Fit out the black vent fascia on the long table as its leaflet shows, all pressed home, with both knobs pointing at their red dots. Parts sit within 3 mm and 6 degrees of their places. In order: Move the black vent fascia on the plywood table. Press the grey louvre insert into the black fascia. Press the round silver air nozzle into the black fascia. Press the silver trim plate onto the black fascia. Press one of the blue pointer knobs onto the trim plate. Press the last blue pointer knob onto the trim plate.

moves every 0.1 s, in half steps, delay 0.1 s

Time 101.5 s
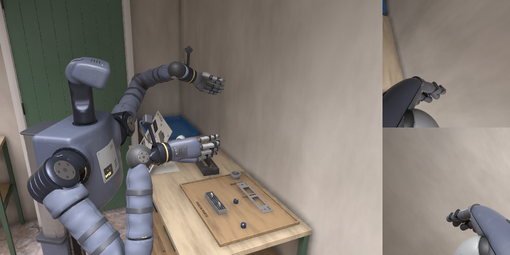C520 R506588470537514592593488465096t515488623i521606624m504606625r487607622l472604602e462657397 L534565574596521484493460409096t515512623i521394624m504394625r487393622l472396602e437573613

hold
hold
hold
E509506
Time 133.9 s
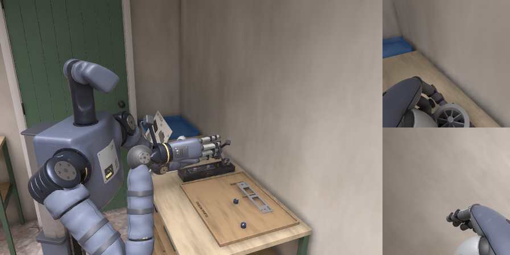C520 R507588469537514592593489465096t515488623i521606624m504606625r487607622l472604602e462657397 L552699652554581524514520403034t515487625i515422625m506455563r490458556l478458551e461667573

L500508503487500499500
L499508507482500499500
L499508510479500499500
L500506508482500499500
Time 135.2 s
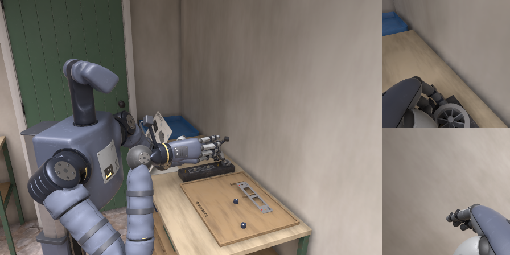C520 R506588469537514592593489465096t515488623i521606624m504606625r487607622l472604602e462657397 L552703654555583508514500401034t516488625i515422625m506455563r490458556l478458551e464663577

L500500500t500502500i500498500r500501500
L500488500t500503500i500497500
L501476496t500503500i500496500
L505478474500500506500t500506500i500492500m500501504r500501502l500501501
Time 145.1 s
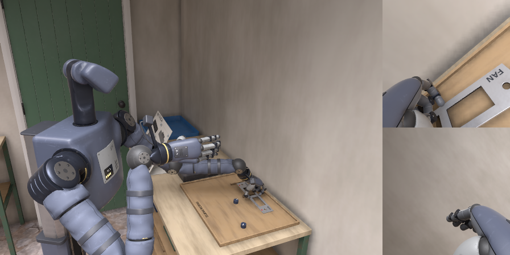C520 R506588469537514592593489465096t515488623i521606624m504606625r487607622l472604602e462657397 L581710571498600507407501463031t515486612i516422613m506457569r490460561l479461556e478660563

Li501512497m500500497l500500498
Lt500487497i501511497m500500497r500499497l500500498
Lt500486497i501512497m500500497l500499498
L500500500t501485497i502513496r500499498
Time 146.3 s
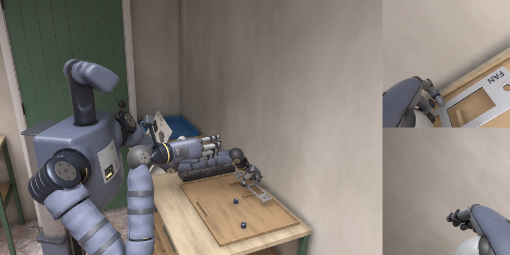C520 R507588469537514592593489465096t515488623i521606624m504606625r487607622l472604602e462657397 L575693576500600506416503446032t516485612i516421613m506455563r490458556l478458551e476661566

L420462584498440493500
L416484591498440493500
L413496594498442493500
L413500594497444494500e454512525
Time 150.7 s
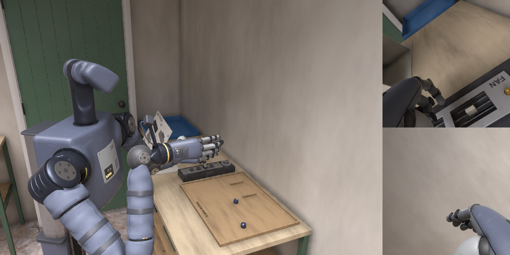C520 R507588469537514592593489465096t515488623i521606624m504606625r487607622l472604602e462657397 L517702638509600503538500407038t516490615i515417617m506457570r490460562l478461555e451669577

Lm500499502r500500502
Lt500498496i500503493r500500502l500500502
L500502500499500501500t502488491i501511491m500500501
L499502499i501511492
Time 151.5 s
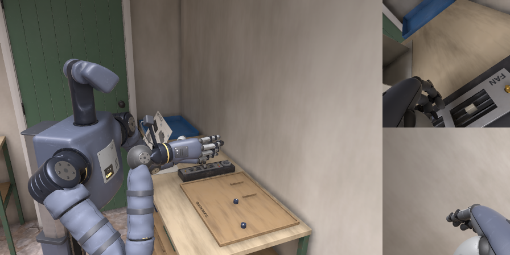C520 R507588469537514592593489465096t515488623i521606624m504606625r487607622l472604602e462657397 L516703638506600502538500407020t516478607i517430608m506457574r490460566l479461560e451669578

L499506499t501498499m501500500
L500510500t501496500m500500501r500500501l500500501
L500512500t500496499i500503499m499500499r500500499l500499499
L500512500t500498500i500499500m499500500r500500499l500499500
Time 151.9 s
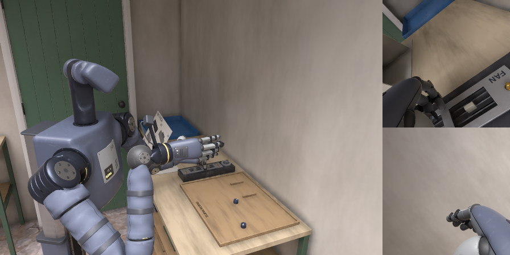C520 R507588469537514592593489465096t515488623i521606624m504606625r487607622l472604602e462657397 L516705638505600502538500407018t517477606i517431608m507457574r490460567l479461560e451669577

L500514500i500499500
L499516499
L499522499
L499528499
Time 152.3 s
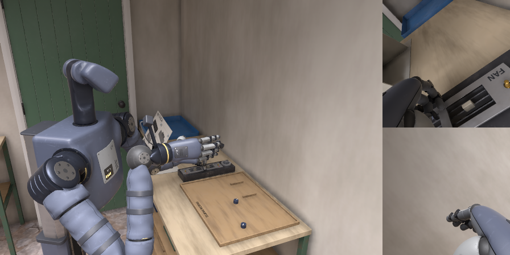C520 R506588469537514592593489465096t515488623i521606624m504606625r487607622l472604602e462657397 L516706638506600503538501407016t517475605i517431607m506457574r490460566l478460560e451669577

L499532499t500501502
L500536500497500503500i499499502
hold
L499532501t500499501i500502501m500500499r500500499l501500499
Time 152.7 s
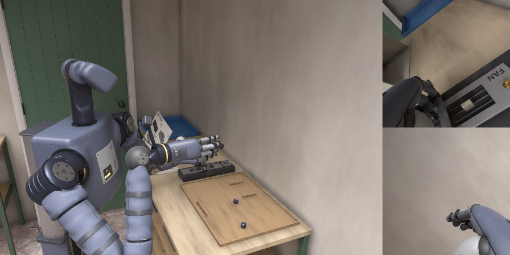C520 R506588468537513592593488465096t515488623i521606624m504606625r487607622l472604602e462657397 L516707638506600503538501408016t517475605i517431606m506457574r490460566l478460560e452669577

L499516501t500496501i500504500m500500497r500500497l501500497
L499496501
L499470501t500496500m500500497r500500497
L499448499t500499500m501500497r500500497l500500498
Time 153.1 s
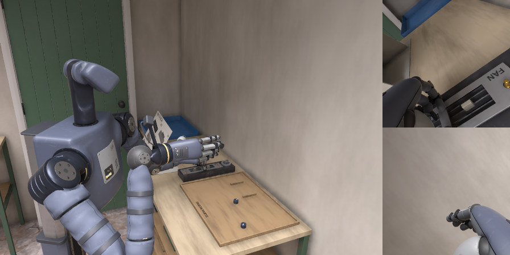C520 R507588469537514592593489465096t515488623i521606624m504606625r487607622l472604602e462657397 L516706638505600502538500408012t517472605i518434606m506457571r490460563l479460557e452669577

L498460496t500504501i499496501m500500502r500500502l500500502
L499484499m500500504r500500502l500500502
Lt500504501
Lr500500502l500500502
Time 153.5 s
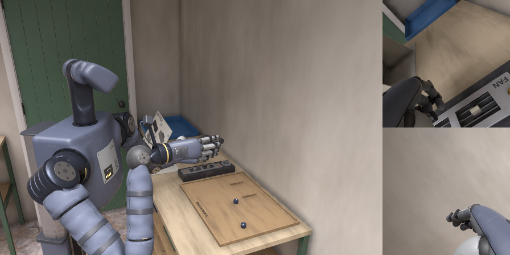C520 R506588469537514592593489465096t515488623i521606624m504606625r487607622l472604602e462657397 L516699638505600502538500408016t517474606i517431607m506457573r490460564l479460558e452668578

hold
hold
hold
Lt500501502i500498504m500500502
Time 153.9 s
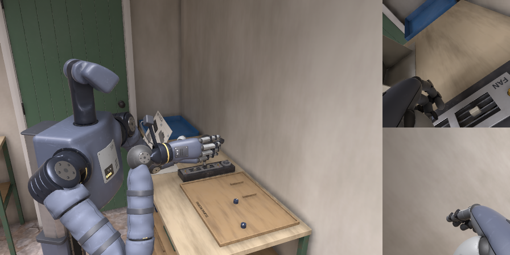C520 R507588469537514592593489465096t515488623i521606624m504606625r487607622l472604602e462657397 L516699638505600502538500408017t517475606i517430607m506457574r490460566l479461560e452668578

Lt501508510i500490513m499499515
Lt503521517i502476517m499481539
Lt498530515i504471513m500456548
Lt498528507i506476504m501446535
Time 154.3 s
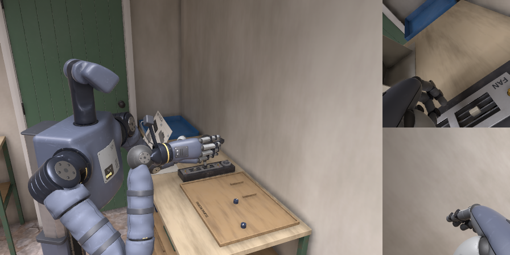C520 R507588469537514592593489465096t515488623i521606624m504606625r487607622l472604602e462657397 L516699638505600502538500408042t519489620i517412623m505450602r490460566l479461560e452668578

Li503491500m501459513
Lt499507499i503496499m501476501
Lt499503499i502498499m500487499
hold
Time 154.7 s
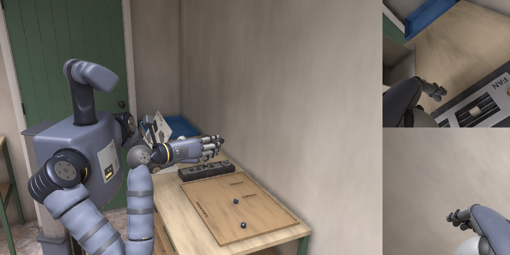C520 R507588469537514592593489465096t515488623i521606624m504606625r487607622l472604602e462657397 L516699638505600502538500408096t516511623i522396625m506399625r490460566l479461560e452668578

Lm500497500
Lt500495501i500502501m500502500
L503482491503500497500t500486501i500514501m500511500
L507456481506502494500t500485501i500516501m500512500
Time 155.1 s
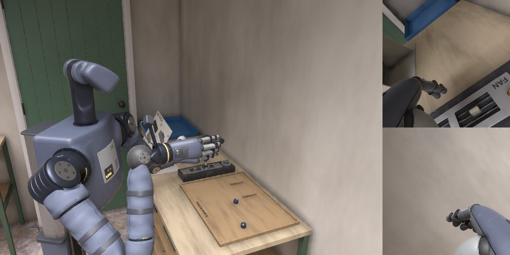C520 R507588469537514592593489465096t515488623i521606624m504606625r487607622l472604602e462657397 L516699638505600502538500408096t515509624i523395625m506395625r490460566l479461560e452668578

L519444454514504485500t500487500m500512500
L533446424525504474500t500488500i500510500m500512500
L541464401530504462500t500487500i500512500m500512500
L545484391533506454500t500493500i500512500m500512500e457542437
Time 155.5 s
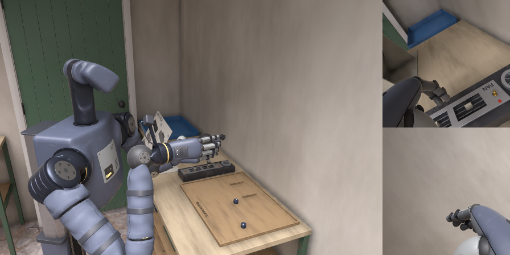C520 R507588469537514592593489465096t515488623i521606624m504606625r487607622l472604602e462657397 L522687626520597516536508407064t515492624i523414626m506411625r490460566l479461560e450671573

L547498390527508454500t500495500i500504500m500510500e462534439
L548502394516508463500t500497500i500503500m500505500e481526441
L551502397505508477500m500504500e510514446
L554502397494510494500t499500500m500501500e536504451
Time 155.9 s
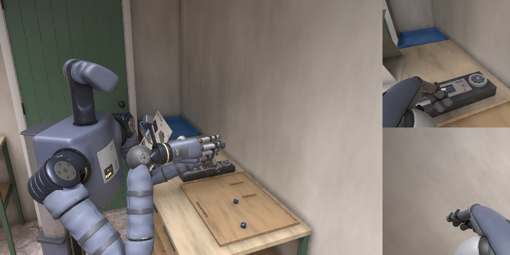C520 R506588469537514592593489465096t515488623i521606624m504606625r487607622l472604602e462657397 L534686603548582530534513407048t515485624i523422626m506422625r490460566l479461560e444679560

L557500397485510513500t500493499i500505499m500505499r500499499l500500499e565492452
L558498398479508527500t500499500i500501500m500501500r500500501l500501500e591478451
L560506402477506542500r500500501
L560518405474508553500r500500501
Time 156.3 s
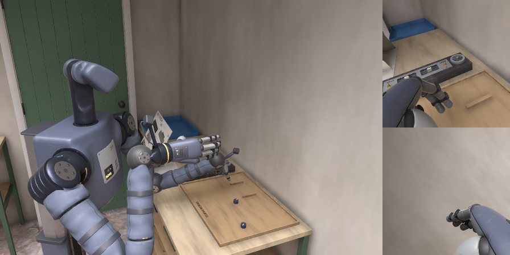C520 R507588469537514592593489465096t515488623i521606624m504606625r487607622l472604602e462657397 L547686580539591517528506404041t515481624i523425625m506425625r490460566l478461559e458677549

L550534421477508550500t500501500i500499500m500499500
L537554441484506540500
L522554463491504527500
L512538481496502516500
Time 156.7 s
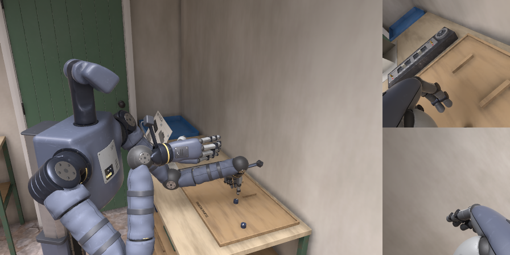C520 R507588469537514592593489464096t515488623i521606624m504606625r487607622l472604602e462657397 L556696564505600502522501402044t515483624i523424625m506424625r490460566l478461560e478666539

L505520491497502509500
hold
hold
L497514500t500498500i500502500m500501500
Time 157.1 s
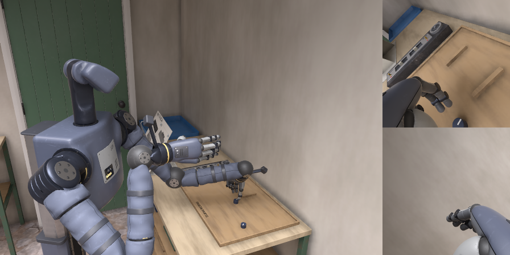C520 R507588469537514592593489465096t515488623i521606624m504606625r487607622l472604602e462657397 L557700562500600500521500402044t515483624i523424625m506424625r490460566l478461560e482663537

L496526502t500495500i500505500m500505500
L499532501
L500530500t500495500i500505500m500505500
L500526500t500496500i500505500m500505500
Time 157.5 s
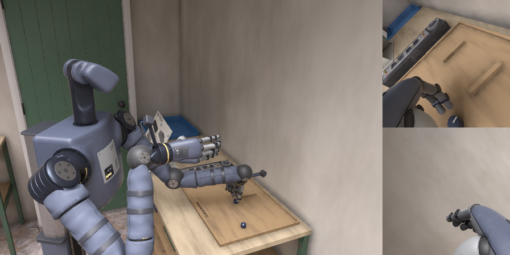C520 R507588469537514592593489465096t515488623i521606624m504606625r487607622l472604602e462657397 L556705562500600500521500402035t515479624i523428625m506428625r490460566l478461560e481664537

L499518501t500496500i500505500m500505500
Lt500496500i500505500m500505500
L499502499t500496500i500505500m500505500
Lt500496500i500505500m500505500
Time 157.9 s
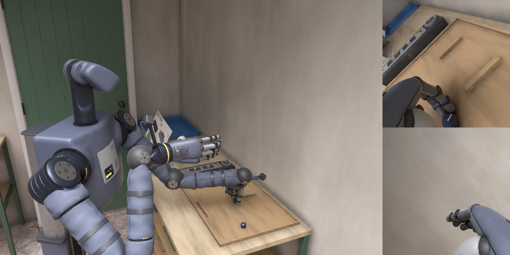C520 R507588469537514592593489465096t515488623i521606624m504606625r487607622l472604602e462657397 L556708562500600500521500402025t515474624i523434625m506434625r490460566l478461560e480665537

L500500500t500496500i500505500m500505500
Lt500495500i500505500m500505500
Lt500499500i500501500m501500500
Lt500492498i499503499m500502499r500500499l501499499
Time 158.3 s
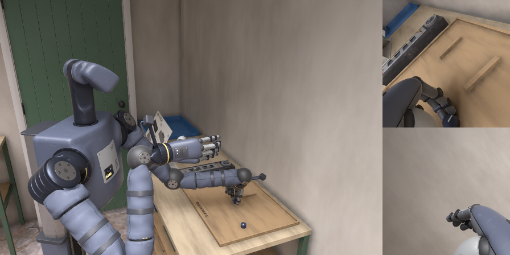C520 R507588469537514592593489465096t515488623i521606624m504606625r487607622l472604602e462657397 L556709562500600500521500402019t515472625i524439626m506438626r490460566l478461560e480665537

Lt501486496i499506498m500505497r500500497l501500497
Lt502482494i499508497m499508496
Lr500500497l501500497
L499494501t502483495i498510497m500509497r500500497l501500497
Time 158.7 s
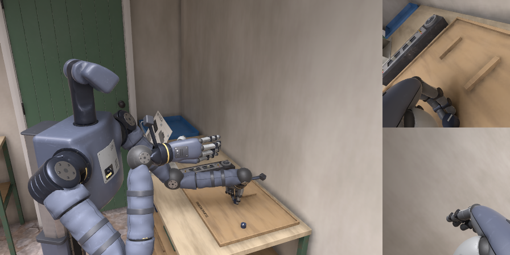C520 R507588469537514592593489465096t515488623i521606624m504606625r487607622l472604602e462657397 L556709562500600500521500402016t515470624i524439626m506438625r490460564l479461557e480665537

L497470509500506500500r500500497
L496442518500518500500r500500497l500500498
L494422541500538500500r500500497l500500498
L489414564500556500500e465518577
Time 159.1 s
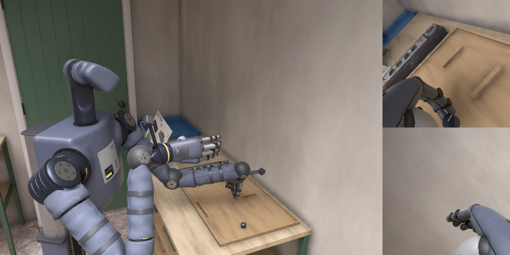C520 R507588469537514592593489465096t515488623i521606624m504606625r487607622l472604602e462657397 L556700565500600500511500401016t515470624i524439626m506439625r491460560l479461554e479666539

L484430587499566499500r500499498l500499498
L481454604497570500500
L480478614499570501500
L482492618500568500500r499499499l500499499
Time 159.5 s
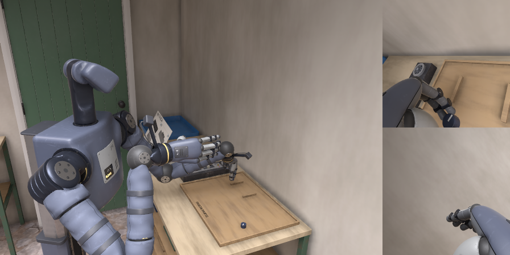C520 R507588469537514592593489465096t515488623i521606624m504606625r487607622l472604602e462657397 L552686585500600499461499408016t515470624i524439626m506439625r491459558l479460552e469669558

L480498619500566500500
L478500619499566499500
L478502619499566499500r500499499l500499499
L479502621500564497500
